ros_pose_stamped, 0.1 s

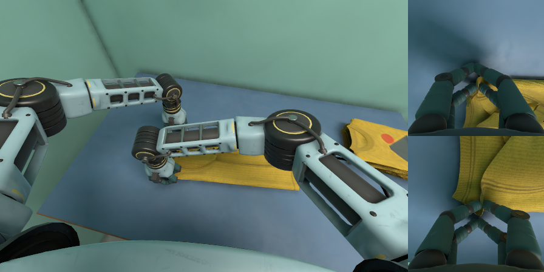R 322 159 17, 0 0 -100, 0 -100 0, 0, tips 18 2 128, 19 17 129, -19 7 128, -19 -2 128. L 519 155 17, 0 0 -100, 0 -100 0, 0, tips 19 1 131, 19 -7 132, -19 -5 128, -19 11 128. Base. Head 6 56. Camera 124 8 587, 55 5 -83, 10 -100 0
right_pose: {position: {x: 0.3221, y: 0.1590, z: 0.0169}, orientation: {x: 1.000, y: 0.002, z: 0.002, w: 0.001}}
right_gripper: {position: 0.0000}
right_thumb: {thumb_x: 0.0181, thumb_y: 0.0021, thumb_z: 0.1277}
right_index: {index_x: 0.0186, index_y: 0.0170, index_z: 0.1286}
right_middle: {middle_x: -0.0186, middle_y: 0.0075, middle_z: 0.1283}
right_ring: {ring_x: -0.0186, ring_y: -0.0017, ring_z: 0.1280}
left_pose: {position: {x: 0.5188, y: 0.1551, z: 0.0168}, orientation: {x: 1.000, y: 0.002, z: 0.000, w: 0.001}}
left_gripper: {position: 0.0000}
left_thumb: {thumb_x: 0.0189, thumb_y: 0.0013, thumb_z: 0.1310}
left_index: {index_x: 0.0186, index_y: -0.0073, index_z: 0.1324}
left_middle: {middle_x: -0.0186, middle_y: -0.0053, middle_z: 0.1280}
left_ring: {ring_x: -0.0186, ring_y: 0.0111, ring_z: 0.1282}
base: {forward: 0.0000, left: 0.0000, turn_left: 0.000}
head: {pan: 0.097, tilt: 0.978}

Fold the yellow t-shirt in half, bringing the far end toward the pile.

right_pose: {position: {x: 0.3226, y: 0.1561, z: 0.0252}, orientation: {x: 1.000, y: 0.002, z: 0.001, w: -0.003}}
right_thumb: {thumb_x: 0.0182, thumb_y: 0.0256, thumb_z: 0.1097}
right_index: {index_x: 0.0186, index_y: -0.0217, index_z: 0.1027}
right_middle: {middle_x: -0.0186, middle_y: -0.0287, middle_z: 0.0988}
right_ring: {ring_x: -0.0186, ring_y: 0.0336, ring_z: 0.0962}
left_pose: {position: {x: 0.5195, y: 0.1520, z: 0.0249}, orientation: {x: 1.000, y: 0.002, z: 0.000, w: -0.003}}
left_thumb: {thumb_x: 0.0189, thumb_y: -0.0295, thumb_z: 0.1065}
left_index: {index_x: 0.0186, index_y: 0.0372, index_z: 0.0918}
left_middle: {middle_x: -0.0186, middle_y: 0.0295, middle_z: 0.0991}
left_ring: {ring_x: -0.0186, ring_y: -0.0247, ring_z: 0.1012}
base: {forward: -0.0001, left: -0.0001, turn_left: 0.000}
